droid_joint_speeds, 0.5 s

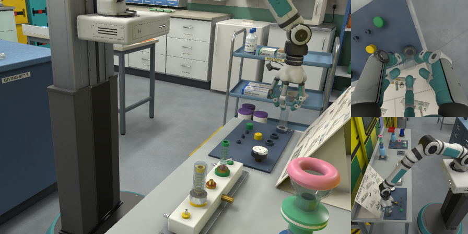R joints -16 59 80 0 41 10, 653 173 108, 0 0 -100, 99 11 -1, 43, tips 0 -30 147, 28 -9 146, 17 24 147, -17 24 147, -28 -9 147. Torso joints 814. Base. Camera 720 -1065 515, -35 86 -38, 92 39 4

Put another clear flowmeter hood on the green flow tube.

[0.00, 0.10, -0.05, 0.00, -0.05, 0.00, 0.73, 0.000, 0.000, 0.000, 0.000, 0.000, 0.000, 0.000, 0.000, 0.000, 0.000, 0.000, 0.000, 0.000, 0.000, 0.000, 0.000, 0.000, 0.000, 0.000]
